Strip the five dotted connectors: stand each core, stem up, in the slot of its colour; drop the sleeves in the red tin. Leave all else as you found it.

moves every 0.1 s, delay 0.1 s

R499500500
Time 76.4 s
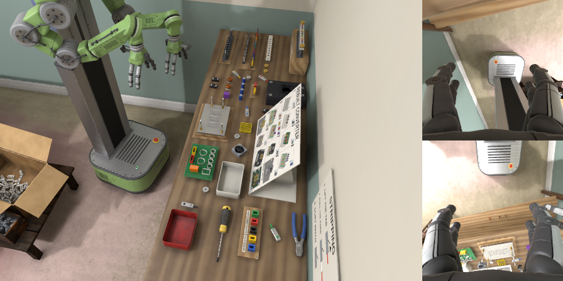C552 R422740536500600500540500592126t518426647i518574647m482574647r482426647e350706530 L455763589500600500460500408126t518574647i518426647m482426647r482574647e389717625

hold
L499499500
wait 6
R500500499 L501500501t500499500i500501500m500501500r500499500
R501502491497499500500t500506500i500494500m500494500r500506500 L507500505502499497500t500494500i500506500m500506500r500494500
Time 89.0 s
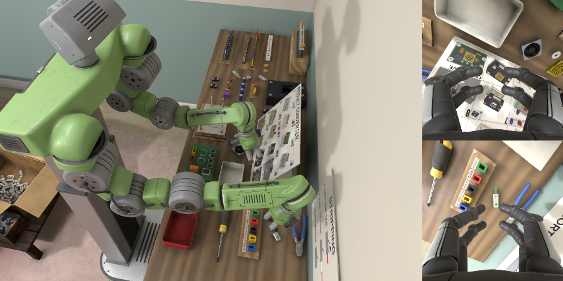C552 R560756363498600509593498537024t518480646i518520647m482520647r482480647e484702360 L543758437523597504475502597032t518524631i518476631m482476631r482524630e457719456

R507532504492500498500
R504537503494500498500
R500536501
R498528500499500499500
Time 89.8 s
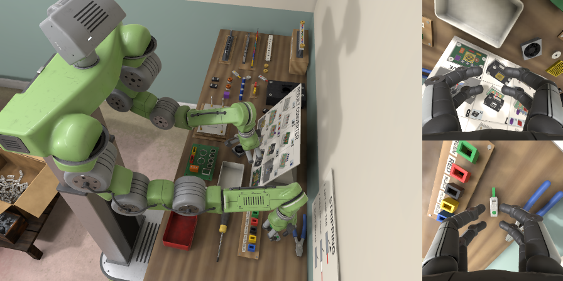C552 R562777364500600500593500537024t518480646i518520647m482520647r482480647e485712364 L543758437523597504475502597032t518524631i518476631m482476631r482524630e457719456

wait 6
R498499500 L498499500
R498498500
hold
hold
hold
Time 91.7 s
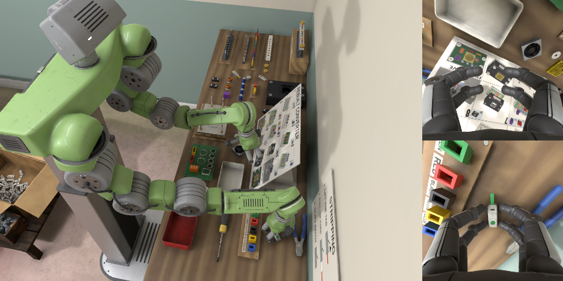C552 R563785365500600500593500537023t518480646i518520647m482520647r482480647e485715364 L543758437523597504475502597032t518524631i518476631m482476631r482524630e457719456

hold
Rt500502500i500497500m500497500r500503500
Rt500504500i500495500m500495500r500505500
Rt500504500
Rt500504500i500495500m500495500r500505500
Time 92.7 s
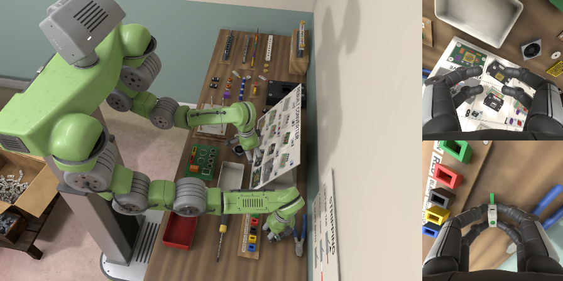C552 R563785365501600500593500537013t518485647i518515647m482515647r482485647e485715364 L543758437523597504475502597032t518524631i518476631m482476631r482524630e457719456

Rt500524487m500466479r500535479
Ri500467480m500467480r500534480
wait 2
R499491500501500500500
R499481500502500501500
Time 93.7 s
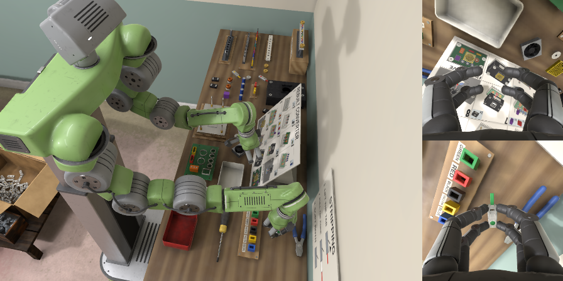C552 R561773366497600505592500539010t518487646i518513646m482513646r482487646e486710363 L543758437523597504475502597032t518524631i518476631m482476631r482524630e457719456

R454481537528493515500 L486497475483507488500
R452487539532492517500 L481495463476510483500
R456496537532493516500e501489494 L477494453472512477500e448533517
R462507532528494514500 L477496447471513474500
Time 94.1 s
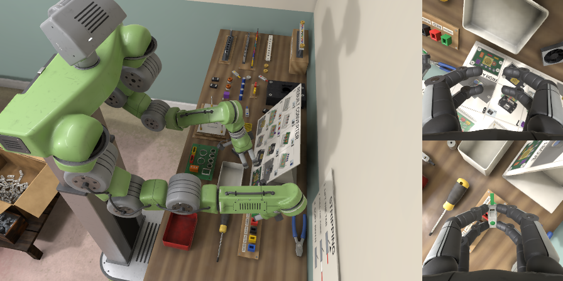C552 R544764381477589538588502547010t518487646i518513646m482513646r482487646e481704361 L538756426538590480487527595032t518524631i518476631m482476631r482524630e445726459

R476515520518496509500 L487507451477510479500
R490518508508499504500 L501519458485506487500
R498512502 L508522470491503493500
R499505500501500501500 L508518481495501496500
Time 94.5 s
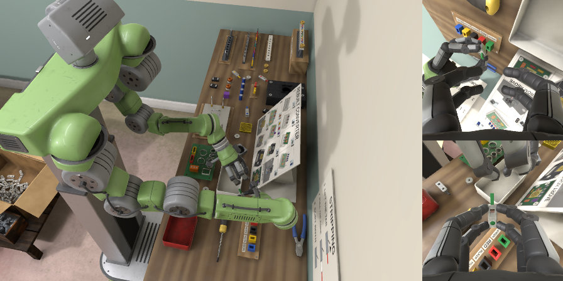C552 R533768391464573559585500553010t518487646i518513646m482513646r482487646e481707359 L534758405556565449511555583032t518524631i518476631m482476631r482524630e430737465

L504509491
R498499500
hold
hold
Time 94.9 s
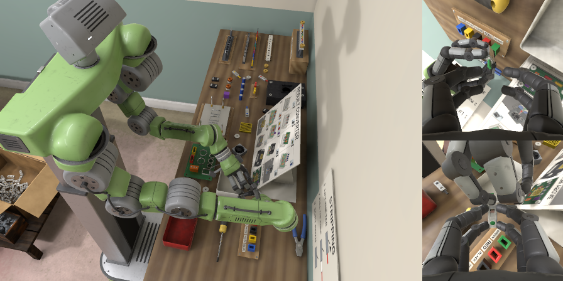C552 R533770391463572559585500553010t518487646i518513646m482513646r482487646e481708359 L536763399557561446514558580032t518524631i518476631m482476631r482524630e431739465

hold
hold
hold
hold
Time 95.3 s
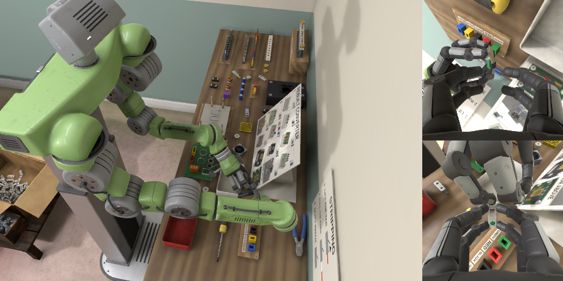C552 R533770391463572559585500553010t518487646i518513646m482513646r482487646e481708359 L536763399557561445514558580032t518524631i518476631m482476631r482524630e431739465

hold
L500504498500501500500
L501508496499501500500
L501509497
L499508500
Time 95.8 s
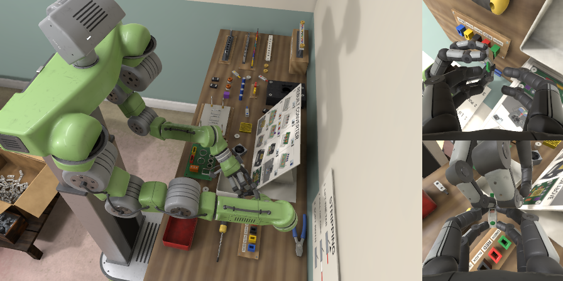C552 R533769391463572559585500553010t518487646i518513646m482513646r482487646e481708359 L537765399557561445514559580032t518524631i518476631m482476631r482524630e432740465

L498507501
L499506500
L501507497
L502508495500499499500
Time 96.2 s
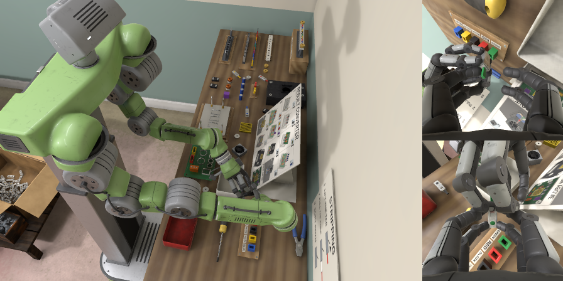C552 R533770391463572559585500553010t518487646i518513646m482513646r482487646e481708359 L537768398557561444514559579032t518524631i518476631m482476631r482524630e431741465

L502507495499495494500
L502506496499491489500m500499502
L501504497498490487500m500498502
L501503496497492488500i500498505m500498502
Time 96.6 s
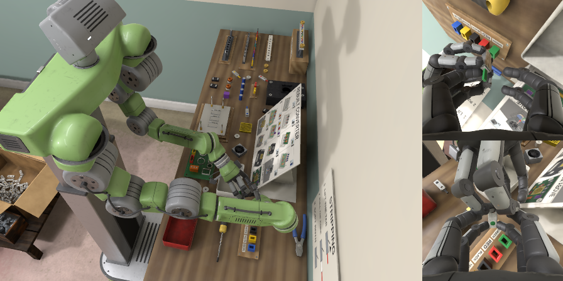C552 R533770390463572559585501552010t518487645i518513646m482513646r482487646e481708359 L538768397565554447514560579030t518524631i518478627m482477629r482524630e429741467

L503504495498497490500i500496507
L505505494500501492500
L506507495501502494500i500493509m500500499
L505508496500501496500i500493509
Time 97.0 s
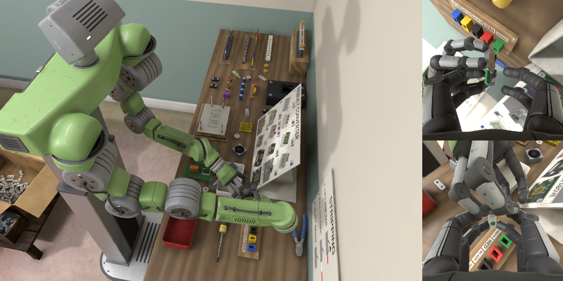C552 R533770390463572559585501553010t518487645i518513646m482513646r482487646e481708359 L538767395574542447520561577029t518524631i518479627m482475631r482524630e427743470

L500507499499494498500m500501500
L497507501498486499500
L496507501498481500500
L496504502497481501500i500499501
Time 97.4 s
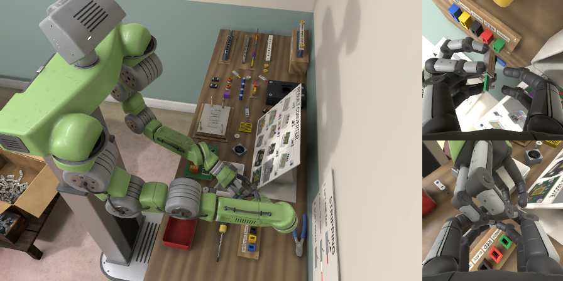C552 R533770390463571559585501553010t518487645i518513646m482513646r482487646e481708359 L539768395579538452516563576035t518524631i518473634m482474630r482524630e427743471

L498499504501494503500i500501499m500504500
L500494506506510505500i500502498m500506499
L500491506509520505500m500507499
L500490505511524504500i500502497
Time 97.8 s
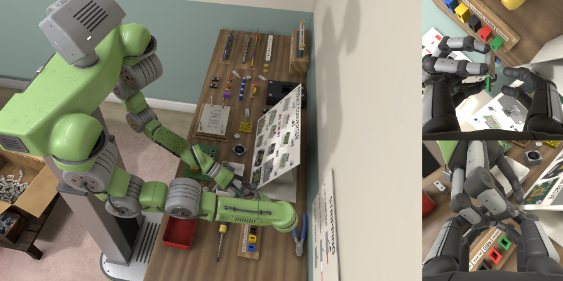C552 R533770391463571559585500553010t518487645i518513646m482513646r482487646e481708359 L538767397580542457508563577035t518524631i518473634m482473632r482524630e428742471

L501489503511526504500i500502498m500505499
L501489500514528505500t500496500i500508498m500500499r500495501
L501490498518531505500t500491500m500498500
Re501501500 L497493497522533499500t500496500r500495500e537490484
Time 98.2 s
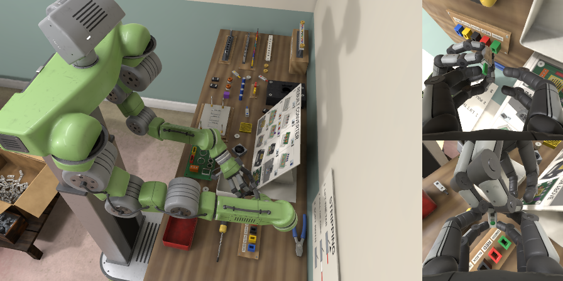C552 R533769391463572559585500553010t518487645i518513646m482513646r482487646e481708359 L538764397558556440533551580031t518523631i518476632m482479630r482523630e432740465

L490495495522533489500t500498499i500506499r500495499
L485498493520531482500t500499499m500499500r500495499
L483501492517528478500t500498500r500496500
L487502493512521482500t500497500i500499500r500495500
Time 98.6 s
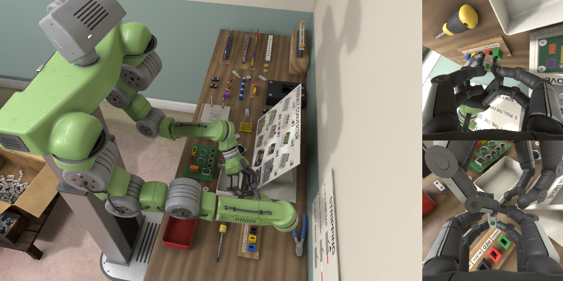C552 R533770391463572559585500553010t518487645i518513646m482513646r482487646e481708359 L535763395538569438572520566018t518518630i518484631m482477631r482517630e441738461

L494501496506511491500t500497500i500499500r500495500
Lt500497500r500495500
Lt500497500r500495500
Lt500497500r500495500
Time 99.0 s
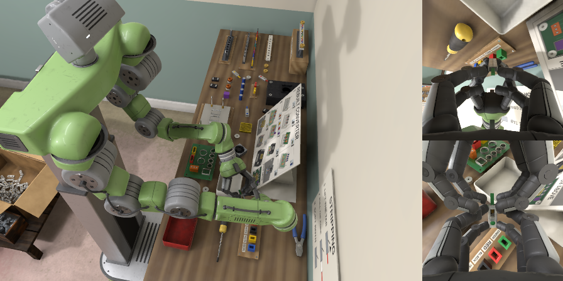C552 R533770391463572559585500553010t518487645i518513646m482513646r482487646e481708359 L532763393537570439585500552015t518514630i518484631m482476630r482511630e440739461

Lt500497500r500495500
Lt500497500r500495500
Lt500497500
Lt500497500
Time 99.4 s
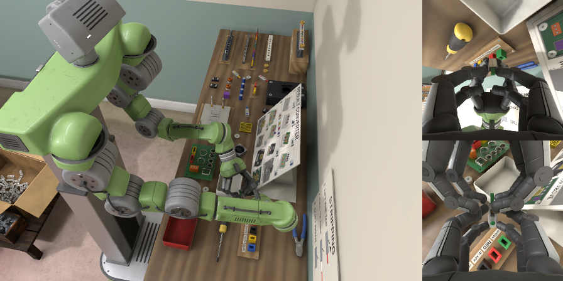C552 R533769391463572559585500553010t518487645i518513646m482513646r482487646e481708359 L532763393537570439585500552011t518511631i518484631m482476630r482506631e440739461

Lt500502500i500501500m500501500
Lt500499497i500507496m500507497r500494496
Lt500493494i500515492m500515493r500487491
Lt500487491i500521487m500522488r500481485
Lt500488492i500517489
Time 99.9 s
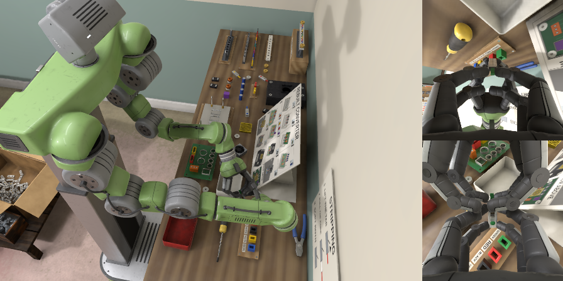C552 R533770391463572559585500553010t518487645i518513646m482513646r482487646e481708359 L532764393537570439585500552004t518509629i518489628m482482628r482499627e440739461

Lt500487492i500517490m500516493r500485490
Li500518490
Lt500486492i500518489r500484489
L499499500i500519488m500516491
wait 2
R506501501 L506502500
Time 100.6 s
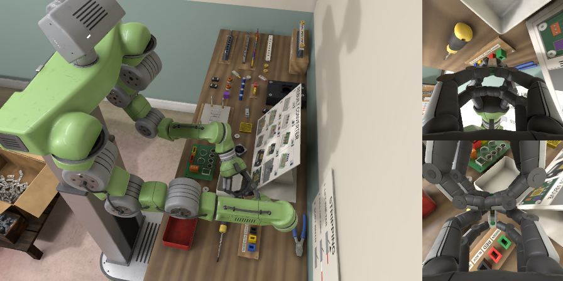C552 R533770391463572559585500553010t518487645i518513646m482513646r482487646e481708359 L532763393537570439585500552001t518507630i518490629m482486627r482497627e440739461

R514503501501500500500e516505499 L514504500501500500500e506502497
R517506500e518510498 L517506499e509499496
R514509499 L514509498
R508509499 L508510498
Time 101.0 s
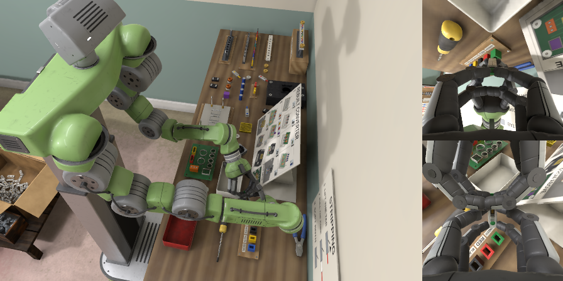C552 R539772391463571560585500553010t518487645i518513646m482513646r482487646e486710359 L537766393537571440585500552001t518507630i518490629m482486627r482497627e444739460

R502510499 L502510499
R499507499 L499508498
R500505497 L499505497
R501504497
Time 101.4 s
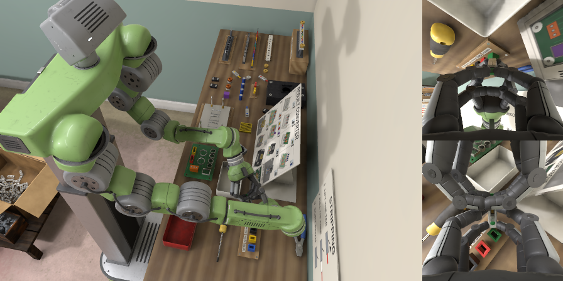C552 R540776390463571560585500553010t518487645i518513646m482513646r482487646e489712358 L539769393537571440585500552001t518507630i518490629m482486627r482497627e445739459

R502504496
R502504496 L499498501
R502504495 L498496502t500486489i500519486r500484487
R502505494 L497496502
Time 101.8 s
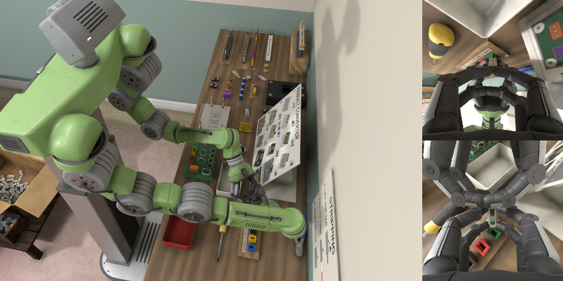C552 R541777389463571560585499553010t519487645i518513646m482513646r482487646e490712358 L539770392537571439585500552001t518508631i518491630m482486627r482497627e446739459

R502505494 L498496502
L500498501
L500498501
R500503497 L497493505
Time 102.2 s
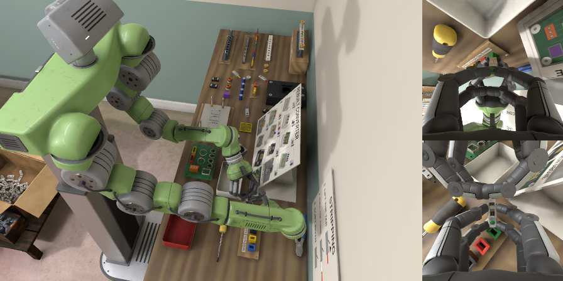C552 R541777389463571560585499553010t519487645i518513646m482513645r482486646e491712357 L538768394537570439585500552001t518508631i518491629m482486627r482497627e445739459

R499501499 L494487510
R498498501 L491482514
R496496502e494503502 L489480516
R495494504e494504503 L490481515e492497503
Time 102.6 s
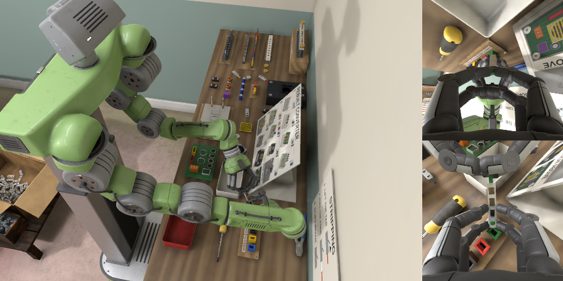C552 R541777389463571560585500552010t519487645i518513646m482513645r482487646e490712358 L535763398537571440585500552001t518508631i518491629m482486627r482497627e442738460

R494492505e495504502 L491484511e497498501
R496493497e497502498 L496491503504502500500e506498498
R498493485e501499492 L502496494510505500500e519496494
R499492467 L507500484518511501500
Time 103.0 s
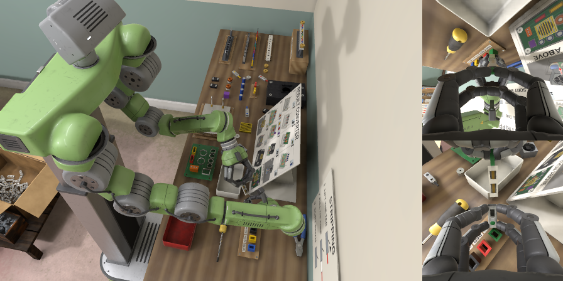C552 R540774390463571560585500553010t518487645i518513646m482513645r482487646e488713358 L533758402536572441586499551001t518508631i518491629m482486627r482497627e440737461

R499489453 L511500476525517502500
R499487447 L514499470529522503500
R498487449e506487475 L514498469531524504500
R497489461e505493481 L513497469530525506500
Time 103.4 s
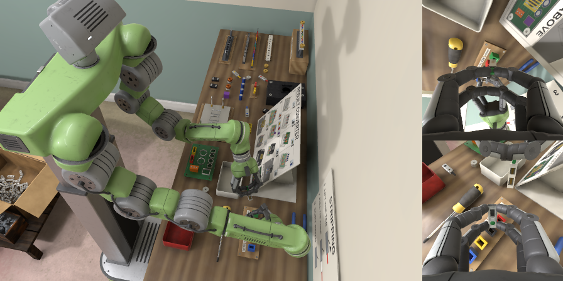C552 R540770370464571560585499552010t518487645i518513646m482513645r482487646e489708350 L538759392520591465597488523001t518507631i518491629m482486627r482497627e459731451

R497493476 L512499471527525508500
R498496490 L509508478521521508500
L506519485514515507500
R498498502 L503522493507508504500
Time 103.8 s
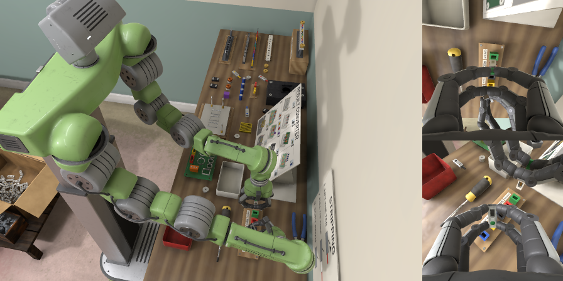C552 R540767360463571560585499553010t518487645i518513646m482513645r482487646e490706344 L543761381502600496599497487001t518507631i518491629m482486627r482497627e480716432

L501518499
L498511502
L498504502
hold
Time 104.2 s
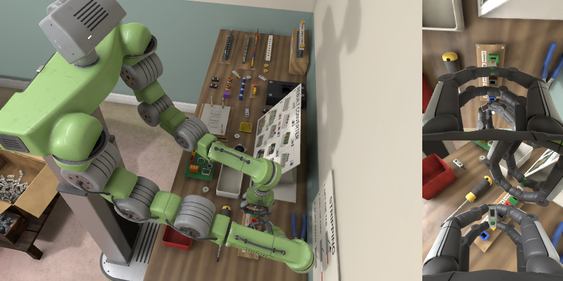C552 R540767360463571560585500553010t518487645i518513646m482513645r482487646e490706344 L543768380500600500598500482001t518508631i518491629m482486627r482497627e483716428

hold
hold
hold
hold
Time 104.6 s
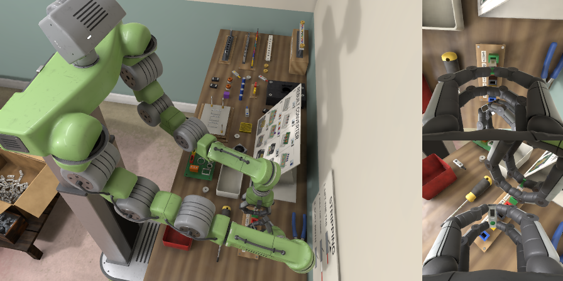C552 R540767360463571560585500553010t518487645i518513646m482513645r482487646e490706344 L543768380500600500598500482001t518508631i518491629m482486627r482497627e483716428

hold
L499499501
hold
R498499502
L499499502
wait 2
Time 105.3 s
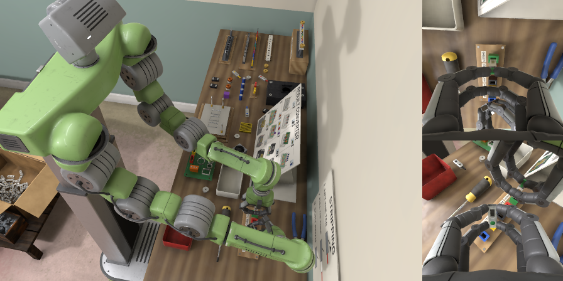C552 R540767361463571560585500553010t518487645i518513646m482513645r482487646e490706344 L543768380500600500598500482001t518508631i518491629m482486627r482497627e483716428

hold
L500501501
L500503502
L500505502
L499506502
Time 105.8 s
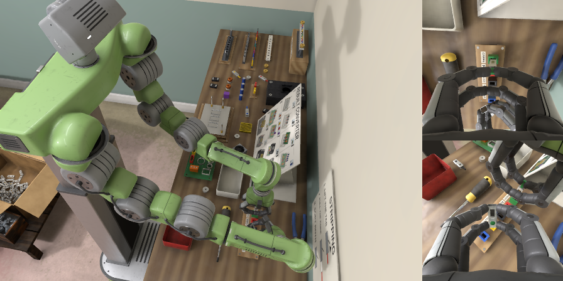C552 R540767361463571560585500553010t518487645i518513646m482513645r482487646e490706344 L544769381500600500598500482001t518508631i518491629m482486627r482497627e483716428

L499507501
L499509501
L499510501
L499510501
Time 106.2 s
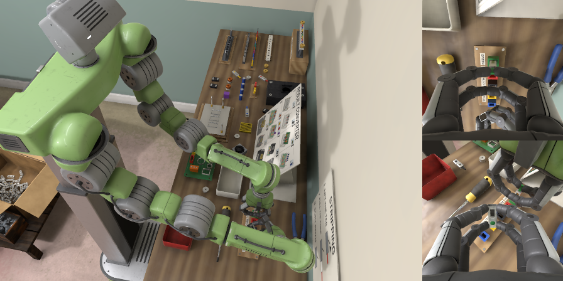C552 R540767361463571560585500553010t518487645i518513646m482513645r482487646e490706344 L544772381500600500598500482001t518507631i518491629m482486627r482497627e483718428

Le501507499
L499501501
hold
hold
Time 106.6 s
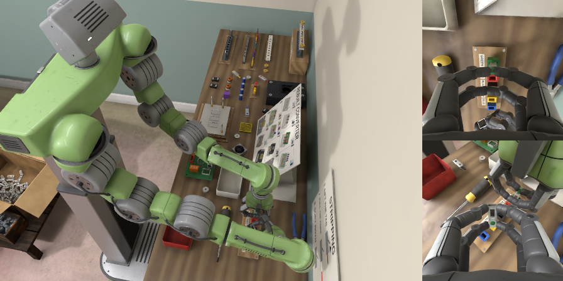C552 R540767361463571560585500553010t518487645i518513646m482513645r482487646e490706344 L544775381500600500598500482001t518507631i518491629m482486627r482497627e483720428

Lt500489491i500514490m500513493r500488490
Lt500496497i500505497m500505498r500495497
Lt500501500i500500501m500500501r500501500
Lt500502500i500499500m500499500
Lt500502500i500498500m500498500r500502500
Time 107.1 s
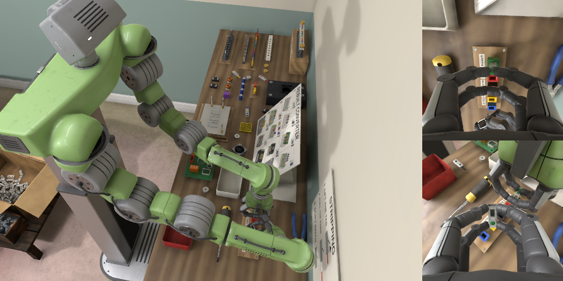C552 R540767361463571560585500553010t518487645i518513646m482513645r482487646e490706344 L544775381500600500598500482002t518508630i518490629m482485628r482497628e483720428

Lt500502500i500498500m500498499r500502500
Lt500506500i500494500m500495500r500507500
Lt500511500i500489501m500488502r500519502
Lt500513501i500488500m500486502r500523502
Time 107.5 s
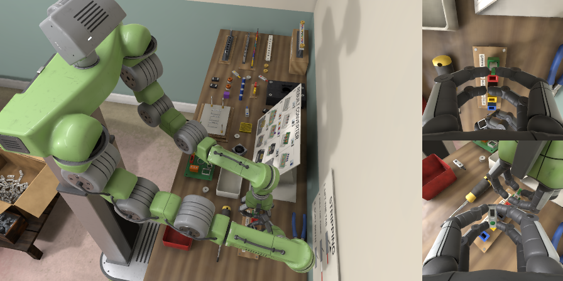C552 R540767361463571560585500553010t518487645i518513646m482513645r482487646e490706344 L544775381500600500598500482011t518513631i518486630m482481628r482502628e483720428

Li500492501m500490502
Ri499467480m499466480r499533480 Lm500496501r500511501
Lt500501500m500501501
Lt500500499m500503500
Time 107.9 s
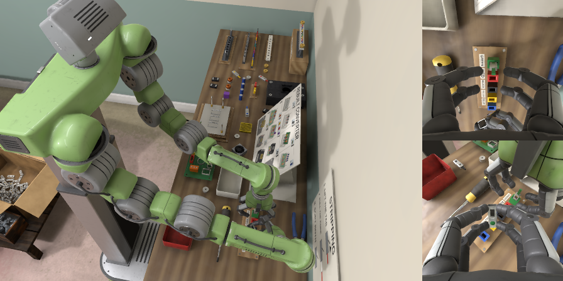C552 R540767361463571560585500553010t518487645i518513646m482513645r482487646e490706344 L544775381500600500598500482032t518524632i518477631m482470630r482523630e483720428

Lm500505500
Lm500505500
Ri499467480m499467480r499534480
Ri499467480m499467480r499534480
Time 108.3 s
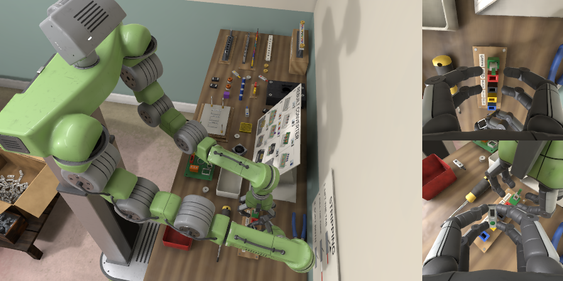C552 R540767361463571560585500553010t518487645i518513646m482513645r482487646e490706344 L544775381500600500598500482032t518524631i518477631m482474631r482524630e483720428

Ri499467480m499466480r499533480
Rt501523488i499467480m499466480r499533480 L499498501
Ri499467480m499466480r499533480 L499491501
Ri499467480m499467480r499534480 L499482502
R494497503497504500500i499467480m499467480r499534480 L500473502497500502500
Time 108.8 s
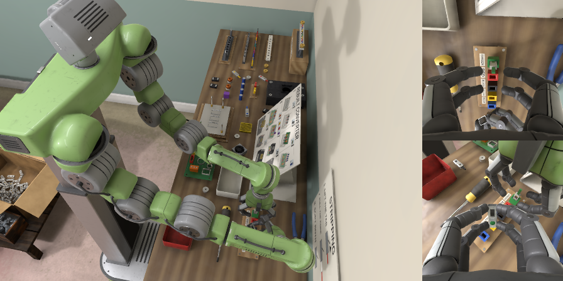C552 R540767361463571560585500553010t519487645i518513646m482513645r482487646e490706344 L544773381500600500598500482032t518524631i518477631m482476631r482524630e483720428

R489495505494508501500i499467480m499467480r499534480 L501471503494500504500
R482493507491515502500i499467480m499467480r499534480 L501481504492500504500
R478491509489520502500i499467480m499467480r499534480 L500494504492500505500
R473487510488524502500i499467480m499467480r499534480 L500501504494500504500
